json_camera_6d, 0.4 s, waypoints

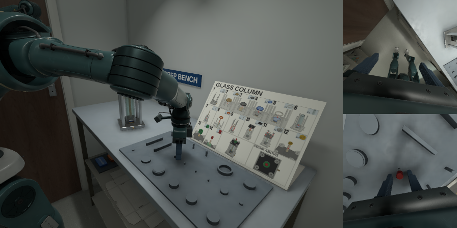R 28 150 677, -3 93 36, 7 -35 93, 40. L -616 -260 835, -3 93 36, 97 12 -22, 110. Base. Camera 412, 3 -93 -36
{"right": {"position": [0.028, 0.150, 0.677], "rotation": [-0.997, -0.054, 0.057, 0.073, -0.355, 0.932], "gripper": 0.040}, "left": {"position": [-0.616, -0.260, 0.835], "rotation": [0.249, -0.340, 0.907, 0.968, 0.115, -0.223], "gripper": 0.110}, "base": [0.000, 0.000, 0.000]}

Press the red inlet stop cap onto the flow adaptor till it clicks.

{"right": {"position": [0.028, 0.157, 0.680], "rotation": [-0.997, -0.054, 0.058, 0.074, -0.357, 0.931], "gripper": 0.040}, "left": {"position": [-0.616, -0.260, 0.835], "rotation": [0.249, -0.340, 0.907, 0.968, 0.115, -0.223], "gripper": 0.110}, "base": [0.000, 0.000, 0.000]}
